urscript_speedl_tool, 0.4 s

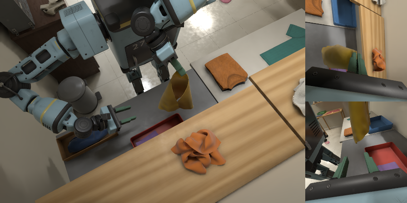R -144 792 266, 80 42 42, 47 -1 -88, 45. L 67 568 338, 57 72 -40, 10 -54 -84, 2. Base. Camera 1045, -5 93 37, 100 6 0

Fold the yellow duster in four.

speedl(in_tool([-0.004, 0.002, -0.010, 0.00, 0.00, 0.00]), a=5) # right
rq_move(151) # right
speedl(in_tool([-0.005, 0.009, 0.001, -0.40, -0.26, 0.16]), a=5) # left
rq_move(247) # left
set_base([0.000, 0.000, 0.000])
